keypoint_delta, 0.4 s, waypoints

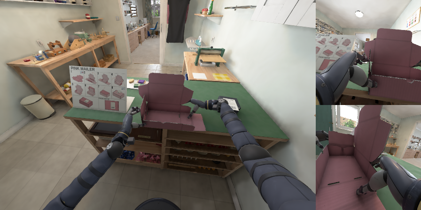R 182 511 512, -66 75 -9, -60 -45 66, 95, tips 22 -6 125, 21 104 125, 4 104 125, -13 105 122, -28 103 103. L -94 465 413, 61 43 67, 32 63 -70, 78, tips 15 -3 126, 20 -92 128, 4 -99 125, -13 -96 122, -28 -96 106. Base. Head 2 42. Camera 549, 0 67 74, 100 0 0

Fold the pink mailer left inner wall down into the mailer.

R499514498499501499495495505t493496499i500500500m500500500r500500500l500500500 L510488520485523479532517475t500499500i501496498m501500500r500499500 B500500500 E499500
